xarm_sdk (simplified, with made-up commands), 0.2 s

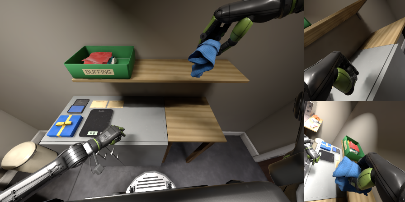R 385 -183 1321, 15 28 -95, 46 83 31, 5, tips 16 33 123, 16 61 124, 7 45 63, -10 43 56, -22 41 51. L 346 135 892, 34 -34 -88, -63 61 -48, 0, tips 21 -44 81, 17 -48 125, 6 -43 74, -10 -40 66, -22 -39 60. Base. Camera 100 -4 1443, 67 -5 -74, -8 -100 0
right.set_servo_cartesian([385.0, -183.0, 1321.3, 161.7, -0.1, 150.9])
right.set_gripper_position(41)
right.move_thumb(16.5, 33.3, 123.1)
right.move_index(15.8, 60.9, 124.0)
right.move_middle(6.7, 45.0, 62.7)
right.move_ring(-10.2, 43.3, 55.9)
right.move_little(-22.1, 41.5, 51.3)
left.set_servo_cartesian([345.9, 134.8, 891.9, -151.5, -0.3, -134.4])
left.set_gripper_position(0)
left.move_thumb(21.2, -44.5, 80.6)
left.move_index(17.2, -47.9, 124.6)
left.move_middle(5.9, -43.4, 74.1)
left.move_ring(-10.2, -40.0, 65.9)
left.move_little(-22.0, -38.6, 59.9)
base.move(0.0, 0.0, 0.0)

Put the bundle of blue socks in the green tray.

right.set_servo_cartesian([385.8, -185.9, 1320.6, 161.6, -0.2, 151.0])
right.set_gripper_position(0)
right.move_thumb(16.1, 40.4, 121.1)
right.move_index(16.9, 54.0, 122.0)
right.move_ring(-10.7, 42.7, 56.3)
right.move_little(-21.7, 41.4, 51.3)
left.set_servo_cartesian([346.4, 132.9, 892.2, -151.5, -0.3, -134.4])
left.move_thumb(20.9, -44.6, 80.4)
left.move_index(17.5, -47.1, 124.2)
left.move_middle(5.9, -43.3, 74.0)
left.move_ring(-10.3, -40.0, 65.7)
left.move_little(-21.9, -38.6, 59.8)
base.move(0.1, 4.5, 0.3)
